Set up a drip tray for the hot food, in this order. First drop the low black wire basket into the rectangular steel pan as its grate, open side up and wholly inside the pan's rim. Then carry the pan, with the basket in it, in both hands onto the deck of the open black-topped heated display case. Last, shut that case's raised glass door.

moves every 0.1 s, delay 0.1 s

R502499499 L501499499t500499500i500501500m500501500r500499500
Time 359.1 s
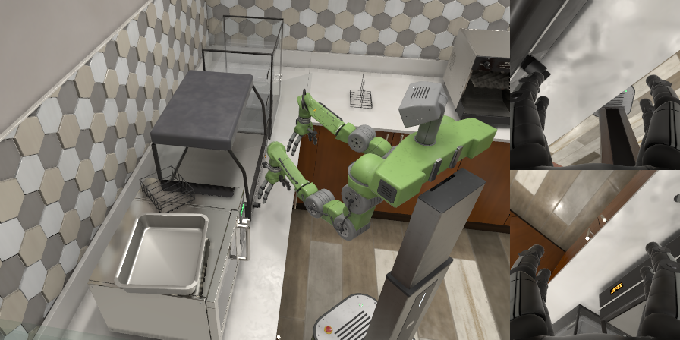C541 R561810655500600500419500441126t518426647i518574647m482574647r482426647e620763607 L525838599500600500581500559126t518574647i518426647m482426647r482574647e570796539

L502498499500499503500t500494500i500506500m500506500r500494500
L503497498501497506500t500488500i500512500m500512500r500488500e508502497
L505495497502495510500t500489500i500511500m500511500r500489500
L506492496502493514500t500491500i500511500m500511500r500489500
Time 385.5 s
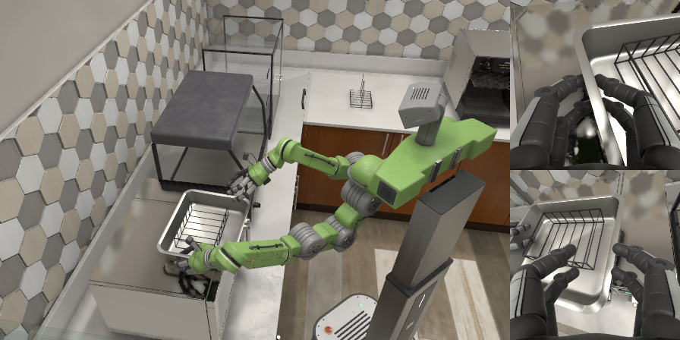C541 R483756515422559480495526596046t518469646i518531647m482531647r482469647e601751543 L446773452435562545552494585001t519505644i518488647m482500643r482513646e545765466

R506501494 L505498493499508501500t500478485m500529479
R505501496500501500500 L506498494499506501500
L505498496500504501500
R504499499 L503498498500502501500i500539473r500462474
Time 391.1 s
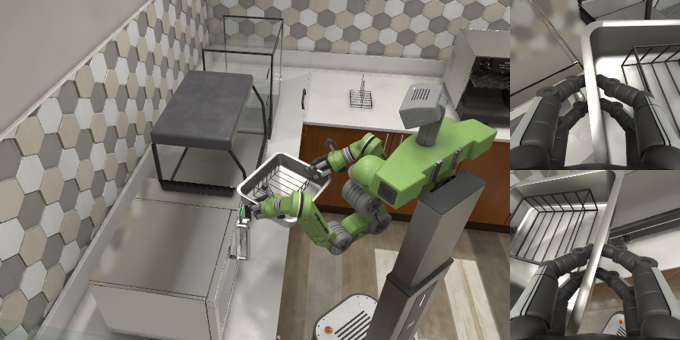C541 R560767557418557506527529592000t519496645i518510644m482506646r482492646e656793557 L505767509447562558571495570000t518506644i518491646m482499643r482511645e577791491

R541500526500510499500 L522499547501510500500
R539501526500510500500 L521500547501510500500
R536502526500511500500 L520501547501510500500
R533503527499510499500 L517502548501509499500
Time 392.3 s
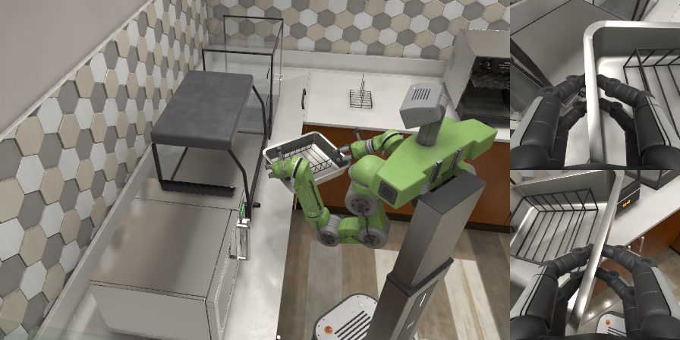C541 R591777596426557537560529575000t519496645i518510644m482506646r482492646e681803559 L522777573470562572590495542000t518506644i518492646m482498643r482510645e576804510

R489520543500500500500 L487519542501497500500
R485519542500498500500 L483519537502496501500
R481519541500497500500 L481518533502495501500r500466478
R478518540500496501500 L479517529502494501500
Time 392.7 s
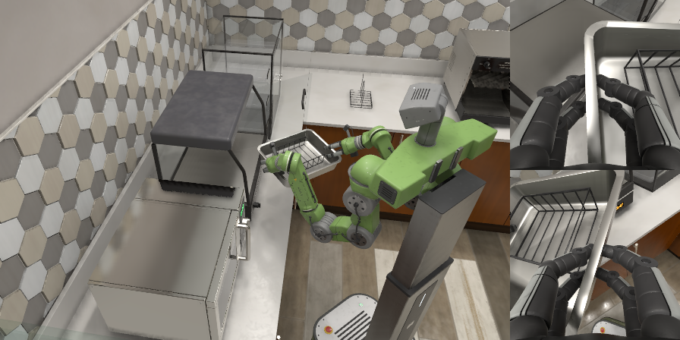C541 R583788617426558535559528576000t519496645i518510644m482506646r482492646e673806562 L514787593467562571589495546000t518506644i518492646m482498643r482510645e572809520

R476517538500495501500 L477515526502494501500
R473516537500494501500 L476515524502493500500
R472516537500494500500 L475515522502492500500
R470515536501494500500 L475514521502492501500
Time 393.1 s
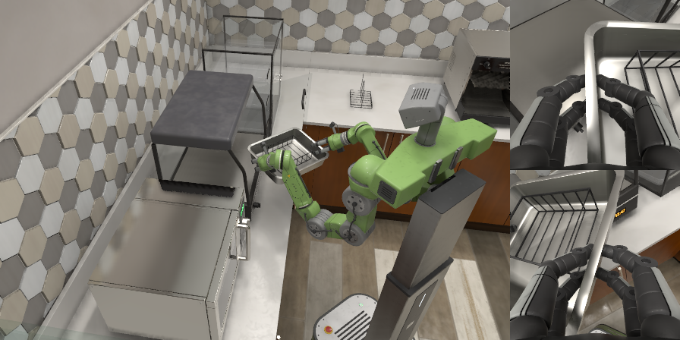C541 R572795632424558530553529580000t519496645i518510644m482506646r482492646e666806570 L505795603462562568585494552000t518506644i518492646m482497643r482510645e570811524

R469514535501494501500 L474512520501492501500
R468512535500493501500 L473512518502492501500
R467512534500493501500 L473511517502492501500
R466511533500493501500 L473510517502491501500t501474481m500532477
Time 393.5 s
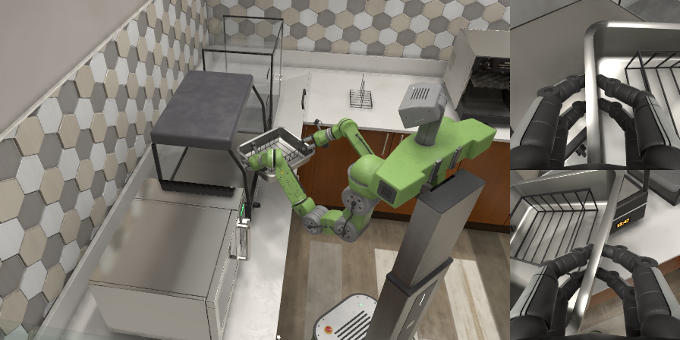C541 R556802647422558523545528584000t519496645i518510644m482506646r482492646e655803582 L494802612456562564580495560000t518506644i518492646m482497643r482510645e567810529

R466510533500493501500 L473509516502491501500
R465509533500492501500 L474509516502491501500i499532480m499532478r499467479
R464509532501492501500 L473508515502491501500
R464508531501493501500 L473507515502492501500
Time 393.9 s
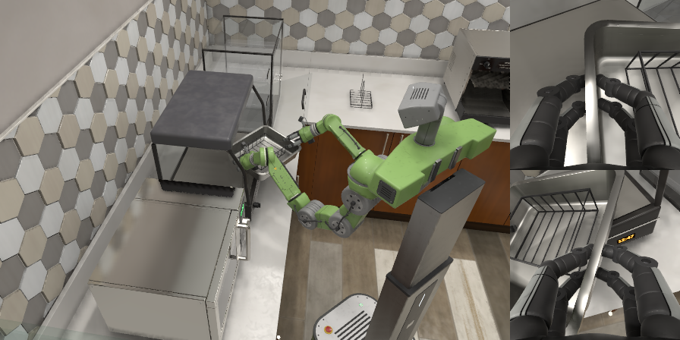C541 R540809662419558513535529589000t519496645i518510644m482506646r482493646e643797597 L481808619449562559573495569000t519506643i518492646m482497643r482509645e563808535

R465507529500493501500 L475506514502492501500
R470505525500494501500 L478504512502492501500m500532477
R477503520500496501500 L483503509502494501500
R486504512500497500500 L490503505502496501500
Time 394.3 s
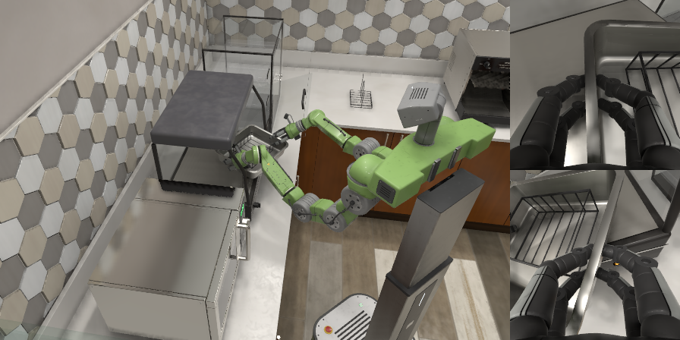C541 R524814674418557505526529592000t519496645i518510644m482506646r482493646e630783611 L470813626443562553565495575000t519506643i518492646m482497643r482509645e558804541

R496506505 L496505501502497501500
R502508500 L499507499
R504510498 L501509498
R503506499 L501506498
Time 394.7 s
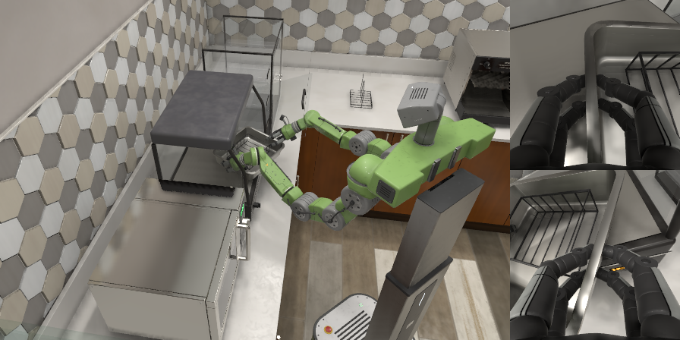C541 R521819676418558504525529593000t519496645i518511644m482506646r482493646e625777616 L468818627442562552564495577000t519506643i518492646m482497643r482510645e557803542

R503502499 L501503499
L500502499
hold
hold
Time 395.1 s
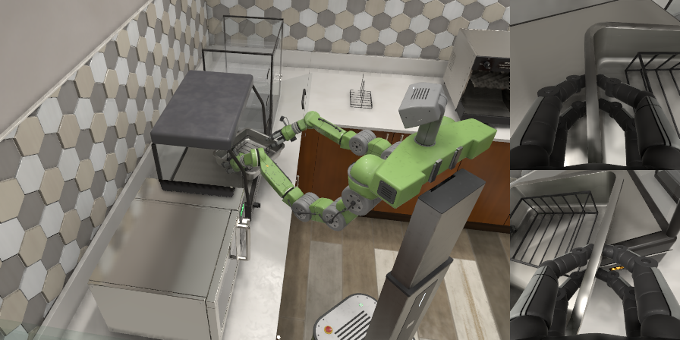C541 R521819676418558504525528593000t519496645i518511644m482506645r482492646e625776617 L468819627442562552564495577000t519506643i518492646m482497643r482509644e557804542

Rt500513493i500483492m500479489r500523488 L500498499
Rt500501500i500499500m500499500r500501500 L500496499i500531480r500468480
Rt500499500i500501500m500501500r500499500
Rt500499500i500501500m500502500r500499500
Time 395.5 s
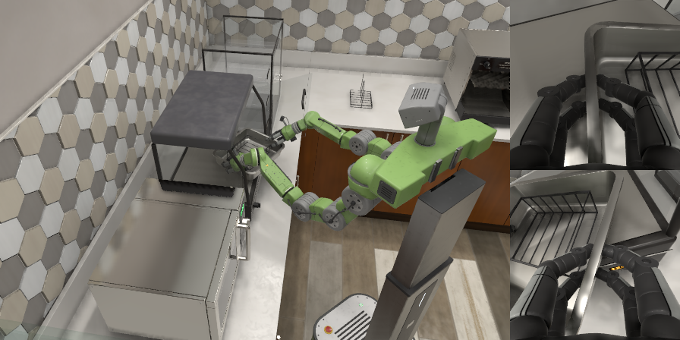C541 R521820676418557504525529593002t519493646i518512645m482506646r482490647e625776617 L468818627442562552564495577000t519506643i518492646m482497643r482509644e557803542

Rt500499499i500502500m500502500r500500499
Rt500499499i500503500m500503500r500499499 L500497499
Rt500490500i500510501m500510501r500492499
R503497498t500483500i500513501m500514501r500486499
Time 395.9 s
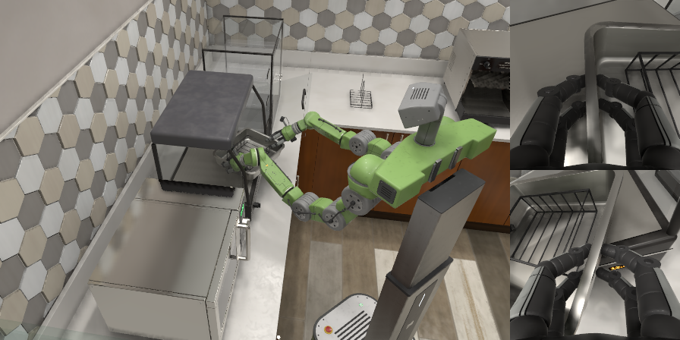C541 R521820676418558504525529593007t519491646i518514645m482509646r482488647e625776617 L468818627442562552564495577000t519506643i518492646m482497643r482509644e557804542

R505487497t500486500r500488499
R509476496t500494501i500505501m500507500r500494500
R516467496501500502500i500500501r500499501
R524464497501501504500i500497501m500502500
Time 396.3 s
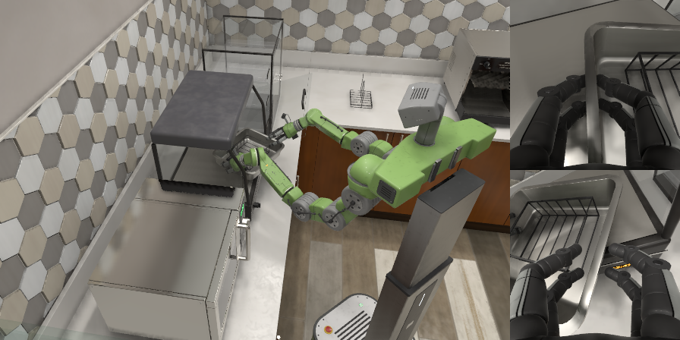C541 R524814676418557504525528593033t519476646i518526646m482522647r482476646e627778615 L468818627442562552563495577000t519506643i518492646m482497643r482509644e557804542

R536469500501501508500i500497500r500501500
R546476503501501511500 L501498499501499501500
R548477501501501511500 L497498498501495501500
R546472497501500510500 L492498497501492501500t500473481i500531481r500468481
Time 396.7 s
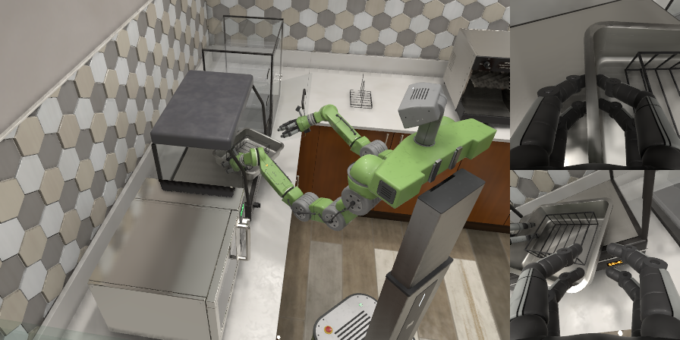C541 R540801677412547508524529593030t519477647i518523647m482523647r482477646e638786611 L468818626441562551563495578000t519506643i518492646m482497643r482509644e557803542

R542468494501499509500 L489498496502490501500
R538465492501499508500 L488499495502488501500
R535462490501498506500 L487499495501487501500
R534460489500497505500 L488498495501488501500
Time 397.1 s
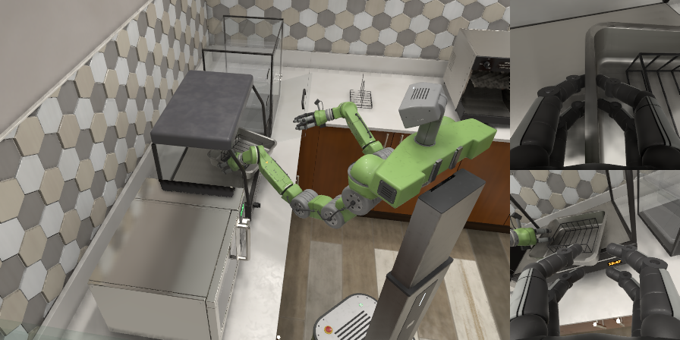C541 R559785674407535509520530593030t519477647i518523647m482523647r482477646e652793605 L462818624433562540548495587000t519506643i518492647m482497643r482509644e555800545

R532458490501496504500 L489498496502488501500
R531456490501496503500 L489498496502488501500
R529454491501495501500 L489497496501488501500
R527453493502495499500 L489497496501488502500t500473480i500531480m500533476r500470482
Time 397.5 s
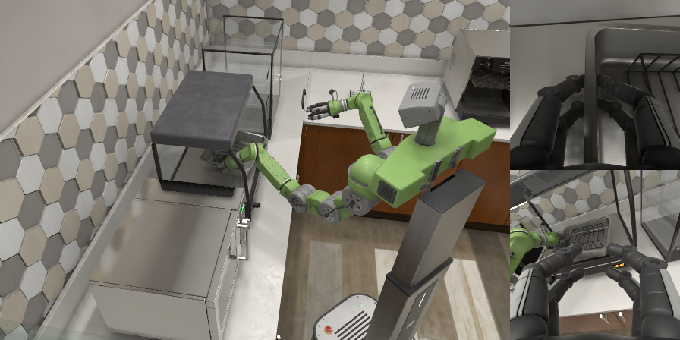C541 R571769670405531505515529594030t519477647i518523647m482523647r482477646e656790605 L457818623428563530535495593000t519506643i518492647m482497643r482509644e554797548

R523451496502496497500 L491498497501489502500
R520449498503497495500e499465521 L493497498501491501500
R515447501503498492500 L495497498501493501500
R509446505503499491500 L496497498501494502500
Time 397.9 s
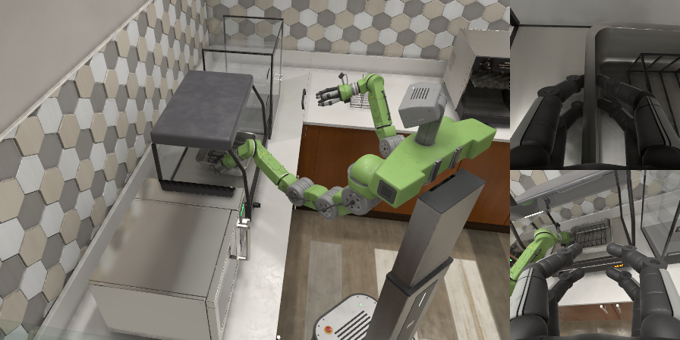C541 R580748669407536502512525596030t519477647i518523647m482523647r482477646e658778611 L452818622425563520522495597000t518506643i518492647m482496643r482509644e551792552

R501446507504500490500 L496498498501494502500
R493448507504502488500 L496497498501494501500
R481452504504503487500 L496498498501494501500
R470457500505503487500 L495498498501493502500
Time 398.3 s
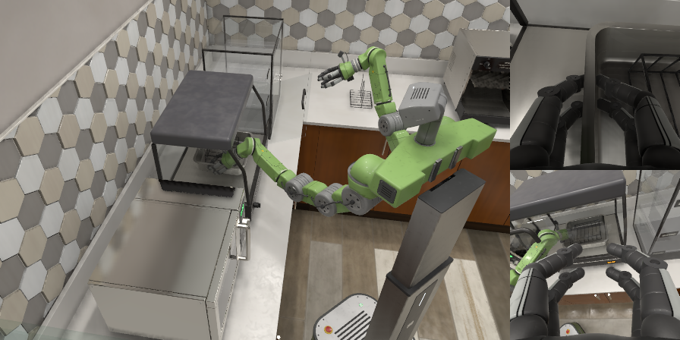C541 R579726673414551504516518597030t519477647i518523647m482523647r482477646e654753619 L450818622423563514514496599000t518506643i518492647m482496643r482508644e550788555

R460469495506502487500 L495498497501494501500
R453482490506501488500 L497497497502495501500
R453496487506500489500e462476493 L499498497e499497503
R457505485506500491500 L501497498501498502500t500473481m500534475r500471483e499498504
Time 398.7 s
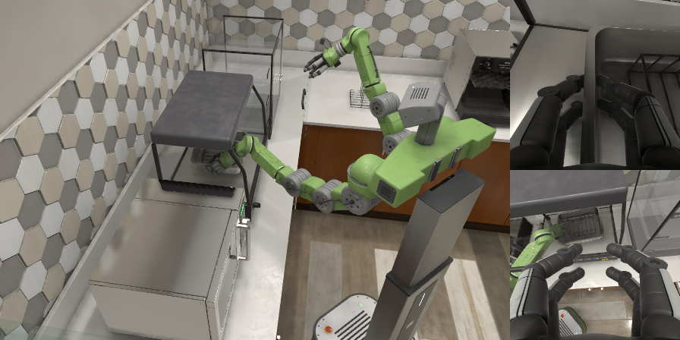C541 R559716671427568510519507598030t519477647i518523647m482523647r482477646e637727618 L448819621423563509507495600000t518506643i518492647m482496643r482508644e548784557

R467509488505500493500 Le499497504
R479509491504499496500
R491506495
R499502498501500500500 L503497499501499502500
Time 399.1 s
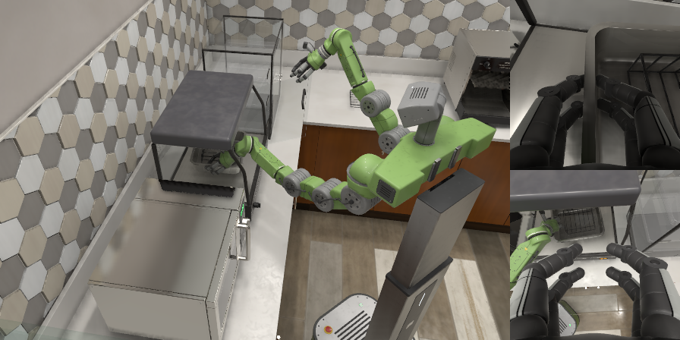C541 R548719667432573512518500598030t519477647i518523647m482523647r482477646e629725615 L447818621422562508507495600000t518506643i518492647m482496643r482508644e548784558

R503500499
hold
L502498499501500501500t500479487i500525486m500527483r500478489
Lt500492496i500509496m500510495r500492497
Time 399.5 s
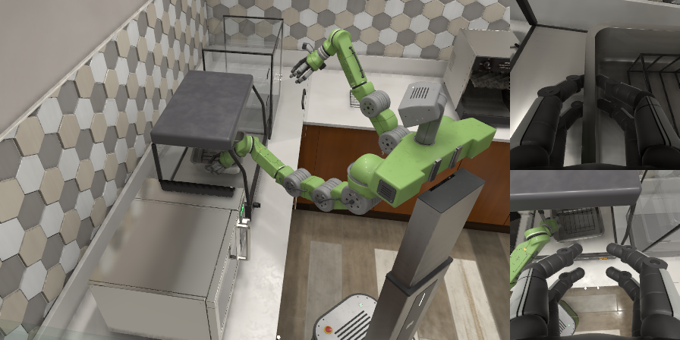C541 R548719667432572513518500598030t519477647i518523647m482523647r482477646e629725615 L448818621422562508507495600000t518506643i518492647m482496643r482508644e548784558

Lt500501500i500499500m500500501r500500501
Lt500501500m500499500r500501500
Lt500501499i500499499m500499499r500501499
Lt500501499i500499499m500499499r500502499
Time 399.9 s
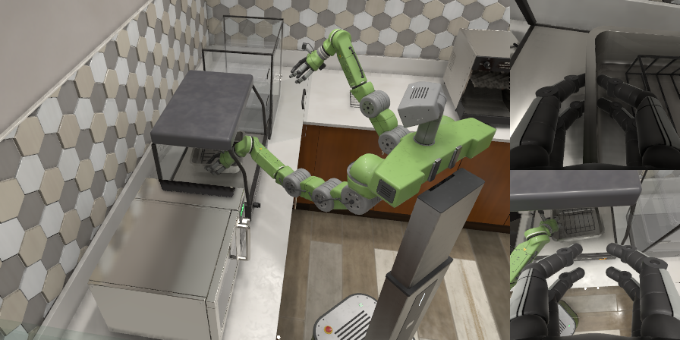C541 R548719667432572513518500598030t519477647i518523647m482523647r482477646e629725615 L447818621422562509507495600004t518509644i518489648m482493644r482511645e548784557

Lt500505500i500495499m500493500r500506500
Lt500514501i500488498m500484502r500512501
Lt500515502i500489498r500510502
Lt500508502m500490502r500507502
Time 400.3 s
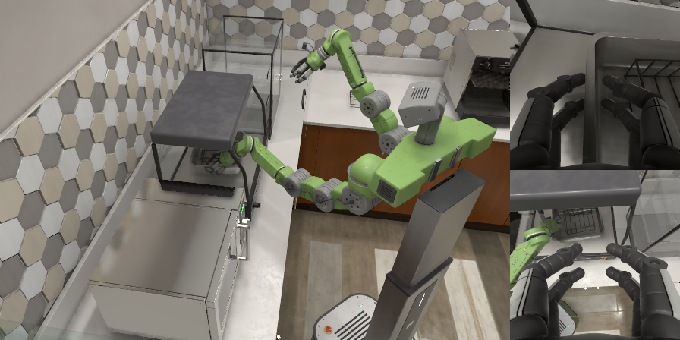C541 R548719667432572513518500598030t519477647i518523647m482523647r482477646e629725615 L448818621422561509507494600029t518522645i518477646m482481645r482520646e548784557

Li500498500
Lm500498501
Li500502500r500501499
Lr500501499
Lr500501500
hold
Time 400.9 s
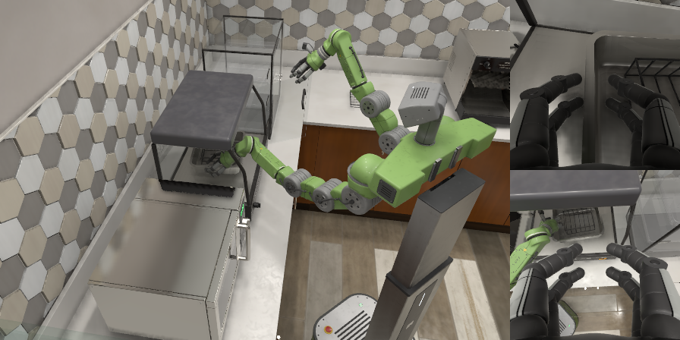C541 R548719667432572513518500598030t519477647i518523647m482523647r482477646e629725615 L448818621422561509506494600032t518524646i518475646m482477647r482523646e548785557

L502498499500500501500
L506492499500500504500
L511483499500500508500
L516474498500500513500
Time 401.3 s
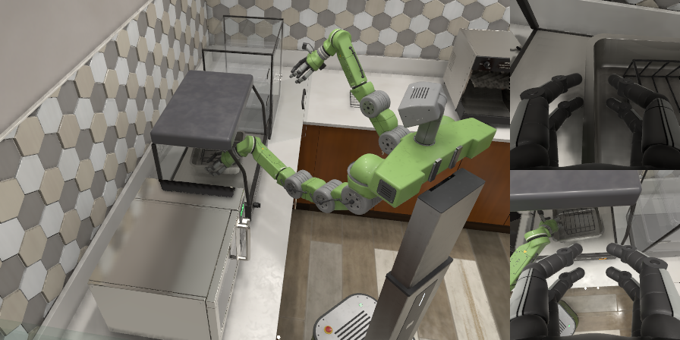C541 R548719667432572513518500598030t519477647i518523647m482523647r482477646e629725615 L449816621419558509507495600032t518524646i518476646m482477647r482524647e549786557

L522469498500500516500
L534474496499502515500
L546483494497504513500
L551491491496504510500
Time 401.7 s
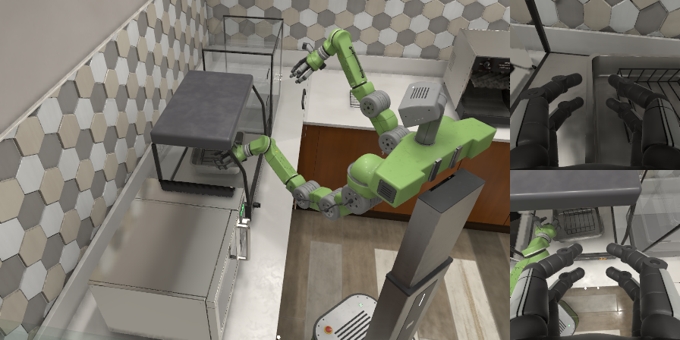C541 R548719667432572513518500598030t519477647i518523647m482523647r482477646e629725615 L460805620409541511510497599032t518524646i518476646m482477647r482524647e559797554

L552494487495504507500
L552496484495504505500
L552498482495504504500
L551499480494503504500
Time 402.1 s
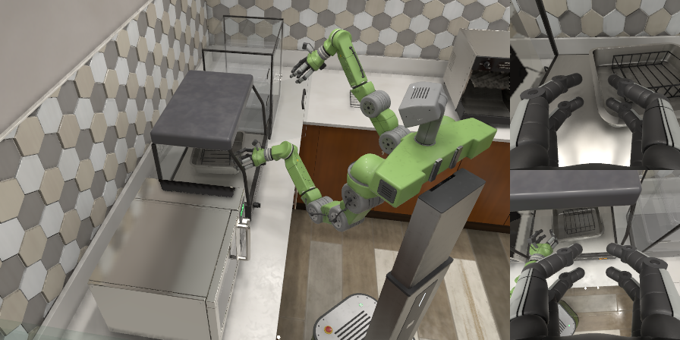C541 R548719667432572513518500598030t519477647i518523647m482523647r482477646e629725615 L482802615407533515517505598032t518524646i518476646m482477647r482524647e573811544

L551502480493503503500
L550509482493503502500
L548517485492502501500
L544526489491502500500
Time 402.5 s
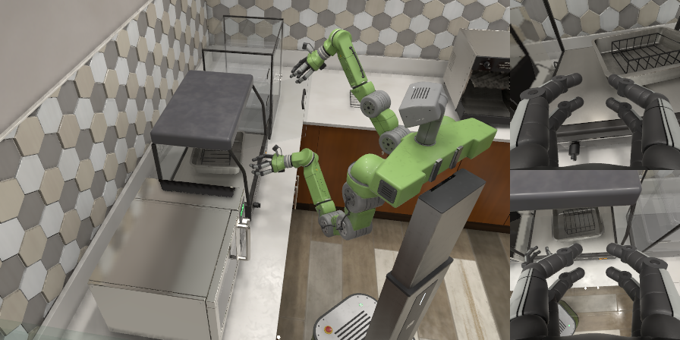C541 R548719667432572513518500598030t519477647i518523647m482523647r482477646e629725615 L504804607406531517522515596032t518524646i518476646m482477647r482524647e585819532

L539535492491503501500
L535541491491504502500
L532543488492505503500
L529539481494507504500
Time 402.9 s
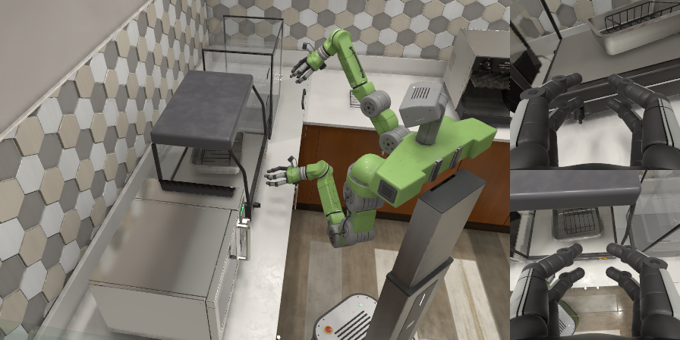C541 R548719667432572513518500598030t519477647i518523647m482523647r482477646e629725615 L521820603407531518527528592032t518524646i518476646m482477647r482524647e593824521

L526533476495508504500
L520523477496507504500
L513513483498506503500
L507506491
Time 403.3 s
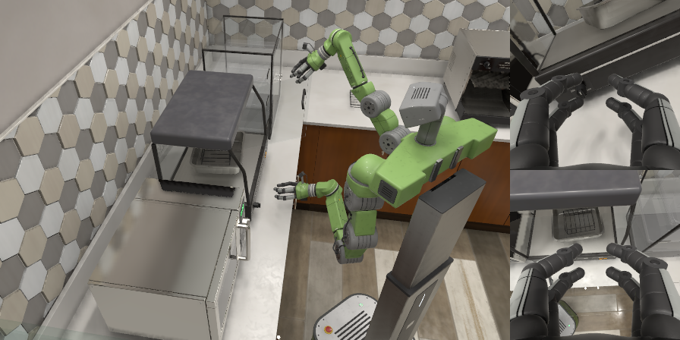C541 R548719667432572513518500598030t519477647i518523647m482523647r482477646e629725615 L530832594407527526535536587032t518524646i518476646m482477647r482524647e597828504

hold
hold
hold
hold
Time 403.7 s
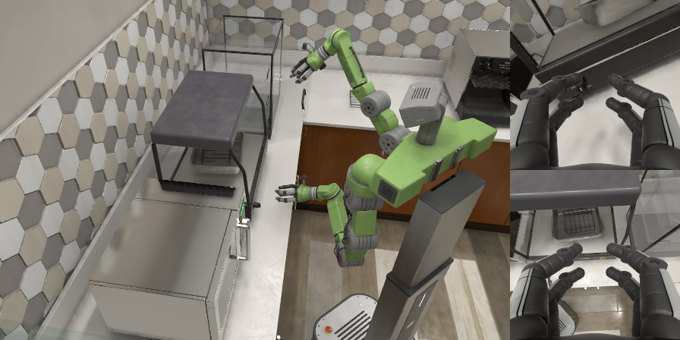C541 R548720667432572513518500598030t519477647i518523647m482523647r482477646e629725615 L531833593408526528536536586032t518524646i518476646m482477647r482524647e597828500

L501499498
L500499497
L500499497
hold
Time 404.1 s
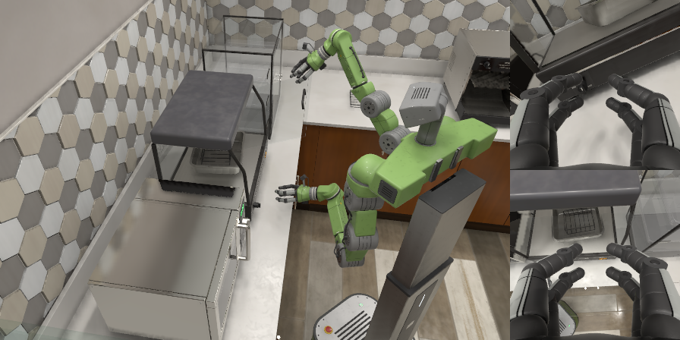C541 R548719667432572513518500598030t519477647i518523647m482523647r482477646e629725615 L531833593408526528536536586032t518524646i518476646m482477647r482524647e597828499

hold
hold
R506508498
R512519496501500500500
R517532496500500501500
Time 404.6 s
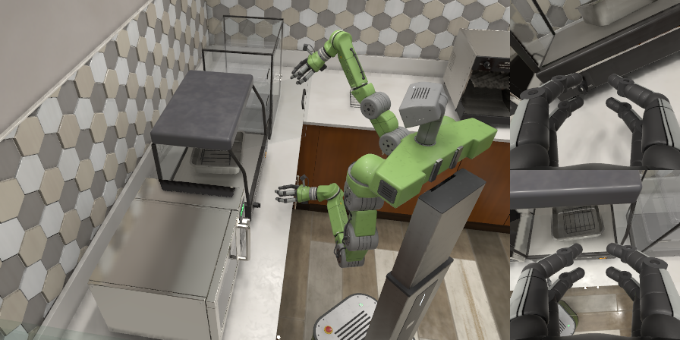C541 R550722667432572513518500598030t519477647i518523647m482523647r482477646e629727615 L531833593408526528536536586032t518524646i518476646m482477647r482524647e597828499

R519542496499500503500
R518548496499499506500
R515551496499498508500e517563498 Le500501501
R511552497499498508500e516562497 Le500500501
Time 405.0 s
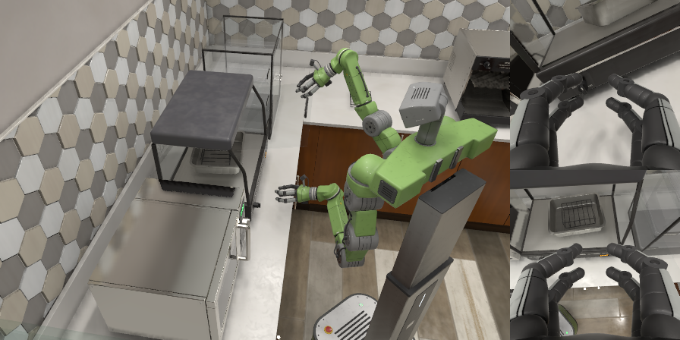C541 R557743665426566513518501598030t519477647i518523647m482523647r482477646e636756613 L531833593408526528536536586032t518524646i518476646m482477647r482524647e597828499

R506553497499498508500
R500553498499498509500
R496553499499498509500
R492552500500498510500
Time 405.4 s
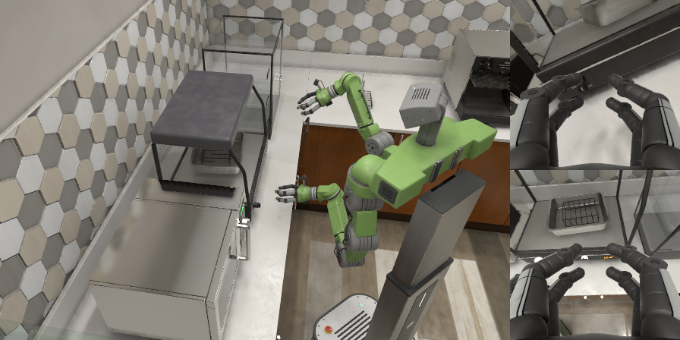C541 R558762665419557510515504599030t519477647i518523647m482523647r482477646e641774611 L531833593408526528536536586032t518524646i518476646m482477647r482524647e597828499

R488551501501499510500
R483549502501500511500
R479548502502500511500
R475546503503500511500
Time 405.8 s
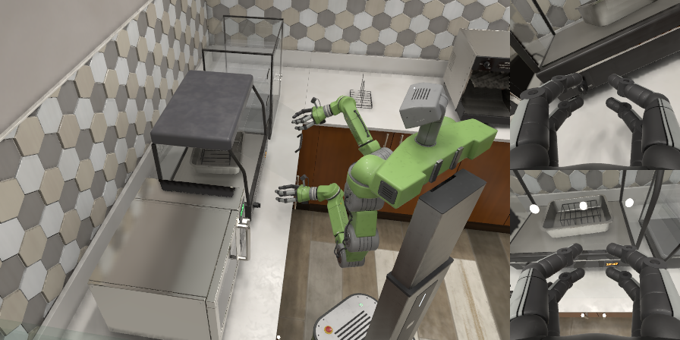C541 R550786666410542510513504599030t519477647i518523647m482523647r482477646e646796604 L531833593408526528536536586032t518524646i518476646m482477647r482524647e597828499

R472544504503500512500
R468541505503501512500
R465539506504502512500
R462534507505502513500
